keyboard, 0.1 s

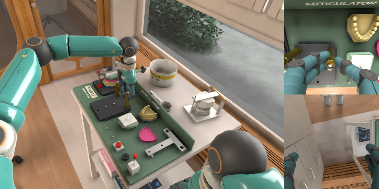R 145 472 161, 0 100 0, -41 0 91, 126, tips 0 -75 146, 12 74 147, -12 74 147. L -21 593 682, 1 100 0, 48 -1 -88, 7, tips 0 13 145, 12 -11 146, -12 -11 146. Camera 1553, 5 65 76, 100 -7 0

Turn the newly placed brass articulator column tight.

L> a1 e13 x7
